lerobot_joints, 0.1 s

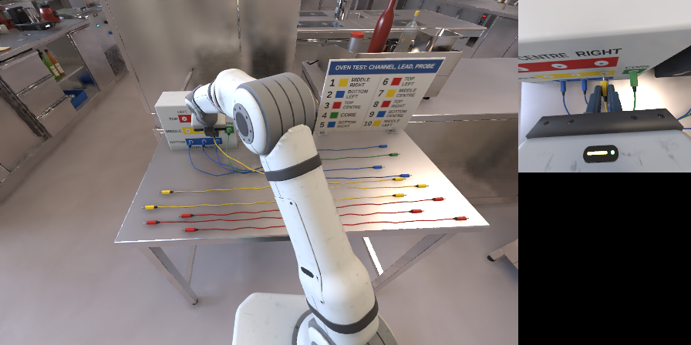R joints -35 35 81 -22 38 42, 675 365 109, 51 7 -86, 13 -99 -1, 12. Torso joints 438. Base. Head 3 46. Camera 4 154 591, 70 4 -72, 5 -100 0
{"j1.pos": -34.9, "j2.pos": 35.4, "j3.pos": 81.1, "j4.pos": -22.4, "j5.pos": 37.6, "j6.pos": 42.4, "grip.pos": 11, "t1.pos": 437.8, "forward.pos": 0.0, "left.pos": 0.0, "turn_left.pos": 0.0, "pan.pos": 3.1, "tilt.pos": 45.7}

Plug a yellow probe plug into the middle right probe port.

{"j1.pos": -34.4, "j2.pos": 36.8, "j3.pos": 78.7, "j4.pos": -21.7, "j5.pos": 38.3, "j6.pos": 41.2, "grip.pos": 0, "t1.pos": 437.8, "forward.pos": 0.1, "left.pos": 0.0, "turn_left.pos": 0.0, "pan.pos": 3.1, "tilt.pos": 45.7}
